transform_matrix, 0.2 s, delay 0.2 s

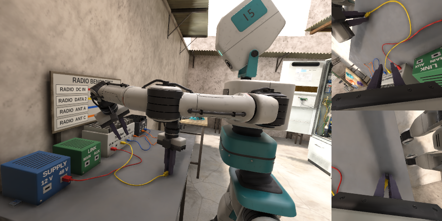R 356 75 15, 0 0 -100, -91 42 0, 12. L 589 89 159, -2 -62 -79, 62 61 -50, 29. Base. Camera 230 774 397, 22 -96 -14, -97 -24 8
right matrix: -0.415 -0.910 -0.001 0.356 -0.910 0.415 0.000 0.075 0.001 0.001 -1.000 0.015; gripper: 0.012
left matrix: -0.788 0.615 -0.021 0.589 0.494 0.611 -0.619 0.089 -0.368 -0.498 -0.785 0.159; gripper: 0.029
base: 0.000 0.000 0.000

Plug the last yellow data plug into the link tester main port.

right matrix: -0.351 -0.936 0.017 0.361 -0.935 0.352 0.040 0.074 -0.043 -0.002 -0.999 0.042; gripper: 0.000
left matrix: -0.880 0.461 0.116 0.582 0.308 0.739 -0.598 0.099 -0.362 -0.491 -0.793 0.140
